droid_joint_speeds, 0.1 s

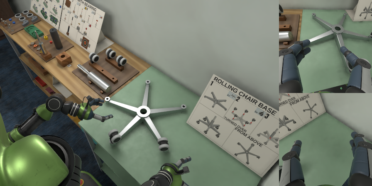R joints 41 -17 138 44 -74 73, 450 -435 144, 64 -51 -57, -62 -79 0, 126, tips 0 -75 146, 12 74 147, -12 74 147. L joints -11 -27 142 46 -67 67, 431 72 130, 81 -19 -55, -23 -97 1, 79, tips 0 49 145, 12 -48 146, -12 -48 146. Torso joints 514. Base. Camera 107 -479 1033, 45 43 -78, 68 -73 -1

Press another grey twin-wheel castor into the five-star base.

[0.00, 0.00, 0.00, 0.00, 0.00, 0.00, 0.00, 0.000, 0.000, 0.000, 0.000, 0.000, 0.000, 0.000, 0.000, 0.000, 0.89, 0.33, -0.21, 0.44, -0.64, -0.34, 0.37, 0.000, 0.000, 0.000, 0.000, 0.000, 0.000, 0.000, 0.000, 0.000, 0.000, 0.000, 0.000, 0.00]
